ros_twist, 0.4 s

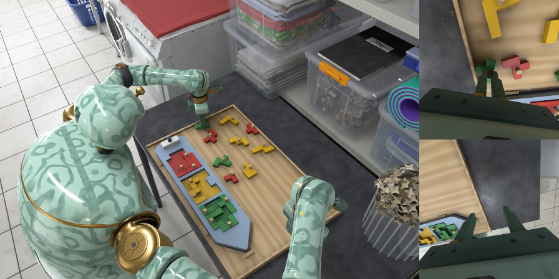R 490 -355 166, -1 0 -100, -7 -100 0, 60. L 549 274 53, 0 -1 -100, -35 -94 1, 10. Base. Camera 131 -606 1014, 30 60 -74, 85 -52 -7

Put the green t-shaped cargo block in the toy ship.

right_twist: {linear: {x: -0.001, y: -0.002, z: 0.001}, angular: {x: 0.00, y: 0.00, z: 0.00}}
right_gripper: {position: 0.060}
left_twist: {linear: {x: -0.051, y: -0.103, z: 0.119}, angular: {x: 0.00, y: -0.01, z: -0.72}}
left_gripper: {position: 0.000}
cmd_vel: {linear: {x: 0.000, y: 0.000}, angular: {z: 0.000}}
